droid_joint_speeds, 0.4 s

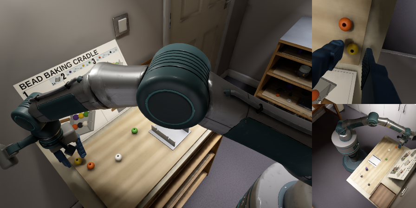R joints -14 60 59 0 60 34, 731 173 61, 0 0 -100, 34 94 0, 38. Torso joints 227. Camera 306 313 661, 35 -61 -71, -88 -48 -2

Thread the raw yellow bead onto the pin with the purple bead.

[0.04, 0.07, 0.04, 0.02, -0.14, -0.05, 0.58, 0.000]
